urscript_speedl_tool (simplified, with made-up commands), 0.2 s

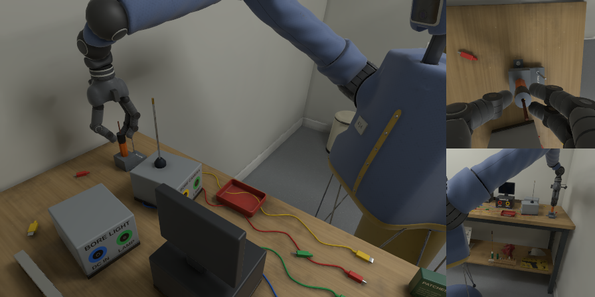R -301 426 718, 4 100 5, 68 -6 73, 23, tips 0 -23 176, 15 21 178, -15 23 178. Base. Camera 552, 2 55 84, 100 -3 0

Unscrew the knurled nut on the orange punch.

speedl(in_tool([0.009, 0.003, 0.000, 0.00, -0.09, 2.01]), a=5)
rq_move(215)
set_thumb([0.000, 0.000, 0.000])
set_index([0.000, 0.000, 0.000])
set_middle([0.000, 0.000, 0.000])
set_base([0.000, 0.000, 0.00])
